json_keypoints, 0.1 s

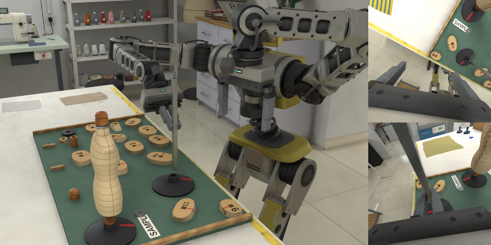R 408 28 190, 25 83 -50, 96 -29 0, 11. L 419 275 287, 0 0 -100, 0 -100 0, 110. Base. Camera 1074 810 613, -62 -69 -38, -74 67 0
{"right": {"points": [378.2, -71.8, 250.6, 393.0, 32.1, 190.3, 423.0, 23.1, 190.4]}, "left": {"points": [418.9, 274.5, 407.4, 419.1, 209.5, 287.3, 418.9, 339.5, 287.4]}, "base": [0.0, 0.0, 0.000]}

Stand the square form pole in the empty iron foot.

{"right": {"points": [388.7, -65.7, 244.3, 409.0, 36.5, 184.0, 428.2, 30.8, 184.1]}, "left": {"points": [419.0, 274.6, 407.5, 419.2, 209.6, 287.5, 419.0, 339.6, 287.5]}}
